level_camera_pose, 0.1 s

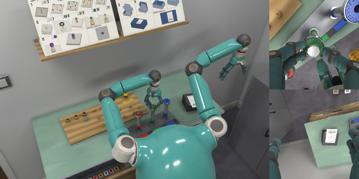R 568 970 1204, 0 100 0, -97 0 -26, 126, tips 0 -75 146, 12 74 147, -12 74 147. L 109 1180 1168, 1 100 0, 96 0 -28, 31, tips 0 25 145, 12 -23 147, -12 -23 146. Base. Camera 1376, -1 67 74, 100 1 0
R642743551500600500403500474126t500500500i500500500m500500500 L527795542501600500596500472031t500500500i500500500m500500500 B500500500

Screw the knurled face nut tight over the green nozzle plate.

L527795542501600500598499518031t500499500
